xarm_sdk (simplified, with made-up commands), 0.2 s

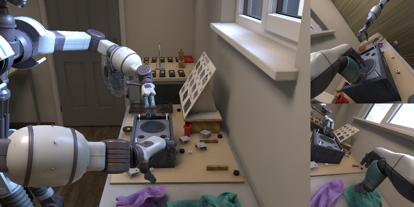R 653 -350 1036, 31 34 -89, 59 66 46, 81, tips 21 7 153, 34 109 155, 9 108 155. L 598 152 1003, 11 -42 -90, -21 88 -43, 23, tips 22 -37 153, 33 -80 155, 9 -80 155. Base. Camera 657 -1185 1588, -2 93 -37, 100 1 -3
right.set_servo_cartesian([652.5, -349.8, 1035.7, 152.5, 0.1, 138.0])
right.set_gripper_position(578)
right.move_thumb(21.2, 7.4, 153.2)
right.move_index(34.1, 108.8, 154.6)
right.move_middle(9.1, 108.5, 154.7)
left.set_servo_cartesian([597.6, 151.5, 1002.7, -154.4, 0.2, -166.3])
left.set_gripper_position(162)
left.move_thumb(21.7, -36.6, 152.8)
left.move_index(33.3, -79.7, 154.8)
left.move_middle(9.2, -79.7, 154.9)
base.move(0.0, 0.0, 0.0)

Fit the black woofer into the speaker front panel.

right.set_servo_cartesian([652.4, -349.8, 1036.3, 152.5, 0.2, 138.0])
right.move_thumb(21.3, 7.4, 153.3)
right.move_index(34.1, 108.6, 154.6)
right.move_middle(9.0, 109.1, 154.7)
left.set_servo_cartesian([596.8, 154.7, 1023.3, -152.6, 0.3, -166.3])
left.move_thumb(21.7, -36.7, 152.9)
left.move_index(33.4, -80.0, 154.9)
left.move_middle(9.2, -79.6, 154.9)
base.move(0.0, 0.1, 0.0)
